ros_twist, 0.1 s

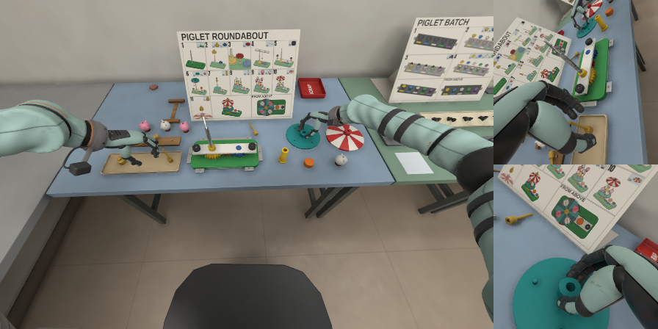R 641 -209 21, -15 37 -92, 93 38 0, 25, tips 13 20 104, 20 57 105, 6 58 105. L 443 283 124, 0 0 -100, -71 70 0, 32, tips 13 -17 104, 20 -61 106, 5 -61 105. Base. Head 1 46. Camera 170 2 518, 54 1 -84, 2 -100 0

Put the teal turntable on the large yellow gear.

right_twist: {linear: {x: 0.000, y: -0.003, z: 0.016}, angular: {x: 0.00, y: 0.00, z: 0.00}}
right_gripper: {position: 0.007}
right_thumb: {thumb_x: 0.005, thumb_y: 0.041, thumb_z: -0.015}
right_index: {index_x: -0.003, index_y: -0.019, index_z: -0.005}
right_middle: {middle_x: -0.001, middle_y: -0.020, middle_z: -0.010}
left_twist: {linear: {x: 0.000, y: 0.000, z: 0.000}, angular: {x: 0.00, y: 0.00, z: 0.00}}
left_gripper: {position: 0.032}
left_thumb: {thumb_x: 0.000, thumb_y: 0.000, thumb_z: 0.000}
left_index: {index_x: 0.000, index_y: 0.000, index_z: 0.000}
left_middle: {middle_x: 0.000, middle_y: 0.000, middle_z: 0.000}
cmd_vel: {linear: {x: 0.000, y: 0.000}, angular: {z: 0.00}}
head: {pan: 0.00, tilt: 0.00}
